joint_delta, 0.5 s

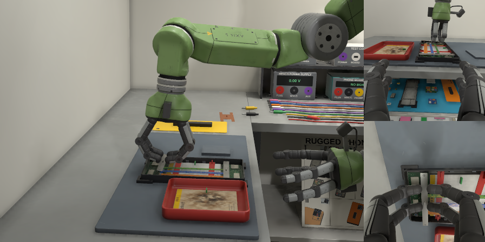R joints -17 6 36 53 146 109 -18, 547 -53 27, 9 4 -100, -100 0 -9, 7, tips 18 -11 130, 18 12 130, -18 12 131, -18 -11 131. L joints -98 -20 6 81 64 114 -13, 303 4 27, 99 1 -17, 1 -100 0, 126, tips 18 74 147, 18 -74 147, -18 -74 146, -18 74 147. Torso joints 769. Base. Camera 428 1026 379, 7 -97 -24, -100 -8 1

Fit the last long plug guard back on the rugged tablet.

R501506491495507487505493t500502499i500495498m500495497r500505497 Lt500500500i500501500m500500500r500500501
